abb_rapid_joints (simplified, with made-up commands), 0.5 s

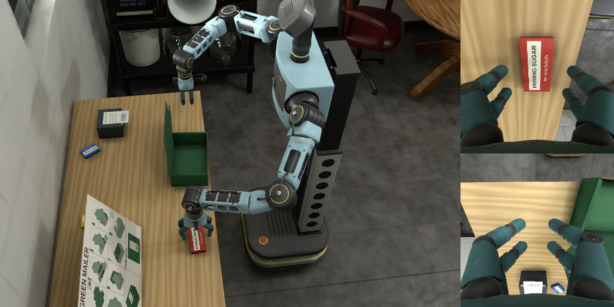R joints 71 55 -83 104 78 -85 -41, 463 -236 957, 0 0 -100, 0 100 0, 30, tips 19 -23 131, 19 23 131, -19 23 131, -19 -23 131. L joints 39 57 -54 83 66 -78 22, 476 379 850, 0 0 -100, -100 -4 0, 78, tips 18 48 131, 19 -47 131, -19 -47 131, -19 47 131. Torso joints 776. Base. Camera 469 1278 2395, -8 -63 -77, -99 12 1
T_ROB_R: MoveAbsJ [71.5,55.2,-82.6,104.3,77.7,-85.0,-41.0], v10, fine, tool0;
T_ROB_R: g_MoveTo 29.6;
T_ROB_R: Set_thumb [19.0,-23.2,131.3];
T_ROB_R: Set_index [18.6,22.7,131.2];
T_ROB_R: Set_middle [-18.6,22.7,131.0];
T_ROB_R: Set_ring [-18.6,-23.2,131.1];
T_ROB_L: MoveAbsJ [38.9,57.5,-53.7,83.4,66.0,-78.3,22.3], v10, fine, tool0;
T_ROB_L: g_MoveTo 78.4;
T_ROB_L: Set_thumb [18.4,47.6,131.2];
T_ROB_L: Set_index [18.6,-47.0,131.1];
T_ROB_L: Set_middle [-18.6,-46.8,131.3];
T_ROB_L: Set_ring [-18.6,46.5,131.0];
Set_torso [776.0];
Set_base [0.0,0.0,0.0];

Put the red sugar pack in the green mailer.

T_ROB_R: g_MoveTo 30.2;
T_ROB_R: Set_thumb [19.0,-23.0,131.3];
T_ROB_R: Set_index [18.6,22.4,131.2];
T_ROB_R: Set_middle [-18.6,22.4,131.3];
T_ROB_R: Set_ring [-18.6,-23.9,131.6];
T_ROB_L: MoveAbsJ [36.5,52.0,-55.4,75.0,62.6,-72.1,20.4], v100, fine, tool0;
T_ROB_L: g_MoveTo 60.3;
T_ROB_L: Set_thumb [18.4,41.0,131.3];
T_ROB_L: Set_index [18.6,-38.4,131.2];
T_ROB_L: Set_middle [-18.6,-38.4,131.4];
T_ROB_L: Set_ring [-18.6,38.2,131.0];
Set_base [0.0,-0.1,0.0];
